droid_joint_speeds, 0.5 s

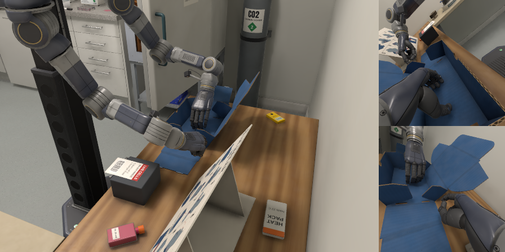R joints -27 29 49 70 25 -86 -66, 517 -88 837, -9 27 -96, 64 76 15, 0, tips 32 78 95, 29 110 121, 5 40 64, -10 37 59, -22 38 54. L joints 47 36 -69 73 69 -79 -78, 453 139 817, 1 0 -100, 0 100 0, 54, tips 16 -12 124, 21 -85 125, 4 -79 125, -12 -81 122, -28 -83 109. Torso joints 642. Base. Camera 841 -853 1507, -33 76 -56, 92 39 -1

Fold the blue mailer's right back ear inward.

[0.04, 0.12, 0.06, -0.29, 0.12, 0.07, 0.04, 1.00, 0.000, 0.000, 0.000, 0.000, 0.000, 0.000, 0.000, 0.000, 0.000, 0.000, 0.000, 0.000, 0.000, 0.000, 0.000, 0.00, 0.00, 0.00, 0.00, 0.00, 0.00, 0.00, 0.60, 0.000, 0.000, 0.000, 0.000, 0.000, 0.000, 0.000, 0.000, 0.000, 0.000, 0.000, 0.000, 0.000, 0.000, 0.000, 0.000, 0.000, 0.000, 0.000]
